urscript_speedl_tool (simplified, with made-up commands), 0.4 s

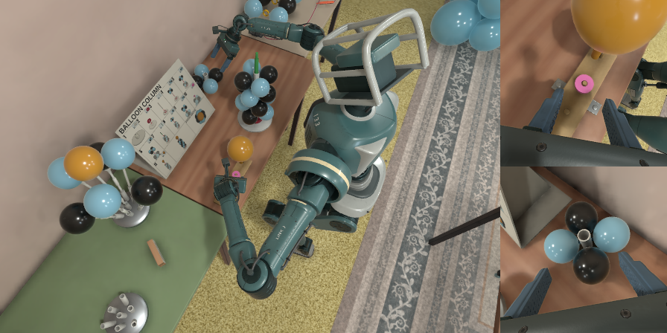R -143 1029 1066, -52 81 -28, -46 1 89, 91. L -59 1070 499, 7 80 59, 99 0 -12, 54. Base. Camera 1144, 0 89 46, 100 0 0

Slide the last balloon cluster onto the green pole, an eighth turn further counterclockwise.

right: speedl(in_tool([0.009, 0.014, 0.024, 0.01, 0.01, -0.01]), a=5)
right: rq_move(44)
left: speedl(in_tool([0.000, 0.000, 0.000, 0.00, 0.00, 0.00]), a=5)
left: rq_move(131)
set_base([0.000, 0.000, 0.000])
